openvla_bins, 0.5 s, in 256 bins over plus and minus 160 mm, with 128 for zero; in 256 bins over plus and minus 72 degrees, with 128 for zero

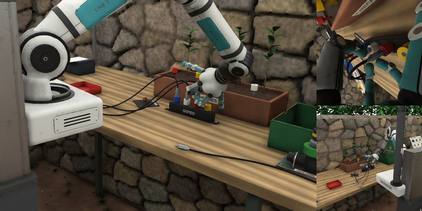R 142 -44 1323, -46 35 82, -60 55 -57, 24, tips 0 -19 133, 108 -35 133, 11 18 134, -11 16 133, -112 -36 130. Base. Camera 476, 4 -94 -33

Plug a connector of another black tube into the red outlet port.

128 128 127 127 128 129 33 128 128 127 128 128 128 130 124 127 128 127 128 128 128 128 128 128 128
